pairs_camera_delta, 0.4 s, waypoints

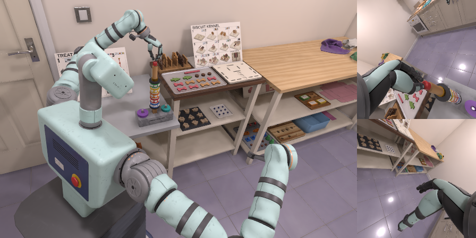R 327 190 851, -8 75 65, 62 -47 62, 81, tips 13 -10 103, 18 89 104, 3 90 105. L -117 -302 1162, -7 75 66, -100 -4 -7, 2, tips 13 -32 104, 20 -46 105, 5 -47 106. Base. Camera 942, 8 -75 -65

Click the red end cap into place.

R: position x=-1 y=+0 z=-1 rotation rx=+0.0 ry=+0.0 rz=-0.1 thumb thumb_x=+0 thumb_y=+0 thumb_z=+0 index index_x=+0 index_y=+0 index_z=+0 | L: position x=-1 y=+6 z=+5 rotation rx=-0.4 ry=+0.4 rz=-0.5 grip=-1 thumb thumb_x=+0 thumb_y=+0 thumb_z=-1 index index_x=+0 index_y=+0 index_z=+0 middle middle_x=+0 middle_y=+0 middle_z=+0 | base forward=+0 left=+0 turn_left=+0.0
